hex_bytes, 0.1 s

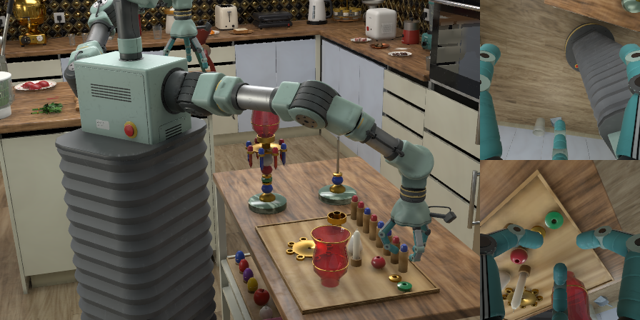R 383 775 1396, -3 100 -4, -80 -5 -60, 43, tips 0 -30 133, 25 15 132, -26 15 132. L -202 434 2174, 0 100 0, 83 0 -55, 142, tips 0 82 147, 71 -41 147, -71 -41 147. Base. Camera 883, -1 34 94, 100 4 0

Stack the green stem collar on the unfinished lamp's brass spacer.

7FB7EF8DE800800800B27800800800800800800800800800800800800800800800000800800800800800800800800800800800800
